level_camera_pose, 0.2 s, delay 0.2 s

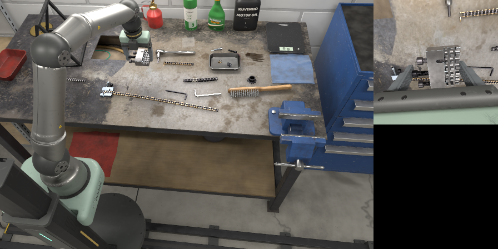R -235 853 935, 0 100 0, 99 0 -11, 89. Base. Camera 977, -4 82 57, 100 4 0
R441713484500600500599500489089 B500500500

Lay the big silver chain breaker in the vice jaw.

R441713484500600500599500489070 B499386499
